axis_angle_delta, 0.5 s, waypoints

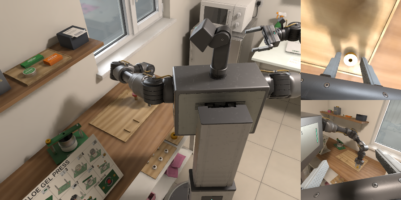R 374 -235 556, -4 99 -15, 92 10 38, 110. L 516 313 26, 0 0 -100, 87 -49 0, 45. Base. Camera -723 218 1156, 74 6 -66, 2 -100 -7

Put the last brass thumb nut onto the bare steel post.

right position: 0.0 0.0 0.0
left position: 0.0 0.0 0.0; gripper: 2.2
